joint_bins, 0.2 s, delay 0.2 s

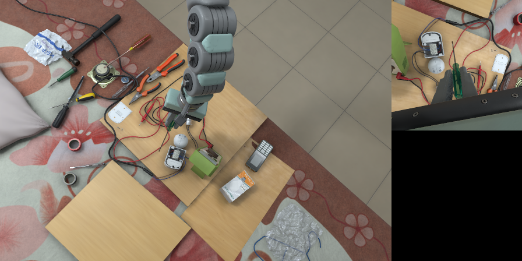R joints -62 -8 18 24 19 -23 -151, 381 60 165, 24 -11 -97, 62 -75 24, 17. Torso joints 454. Base. Camera 601 297 1013, -29 -19 -94, -77 62 11

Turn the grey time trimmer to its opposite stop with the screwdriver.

116 121 117 134 87 127 152 3 128 128 128 128
